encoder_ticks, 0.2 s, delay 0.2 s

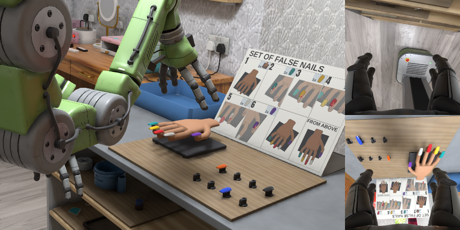R joints -24 7 67 67 102 156 40, 569 -27 966, 44 2 -90, 0 100 2, 126, tips 19 -73 147, 18 74 147, -18 74 147, -18 -74 147. L joints 2 -41 53 96 126 140 -140, 340 207 683, -1 0 -100, 11 -99 0, 126, tips 18 74 147, 18 -74 147, -18 -74 147, -18 74 147. Torso joints 570. Base. Camera -178 -838 1246, 63 72 -29, 77 -64 7
1780,2128,2812,2807,3214,3828,2502,126,19,-73,147,18,74,147,-18,74,147,-18,-74,147,2074,1581,2655,3141,3485,3640,458,126,18,74,147,18,-74,147,-18,-74,147,-18,74,147,570,0,0,2048

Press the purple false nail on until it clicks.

1780,2095,2868,2782,3182,3858,2470,126,19,-75,147,18,74,147,-18,74,147,-18,-74,147,2073,1581,2655,3141,3485,3639,459,126,18,74,147,18,-74,147,-18,-74,147,-18,74,147,570,0,0,2048
